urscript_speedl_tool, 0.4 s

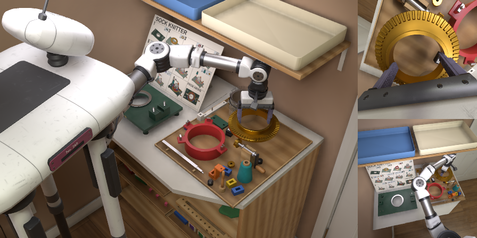R 260 1047 1186, 0 100 -1, -100 0 4, 98. Base. Camera 1179, -1 66 75, 100 2 0

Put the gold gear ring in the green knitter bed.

speedl(in_tool([-0.012, 0.233, -0.002, -0.01, 0.00, 0.00]), a=5)
rq_move(19)
set_base([0.000, 0.000, 0.000])
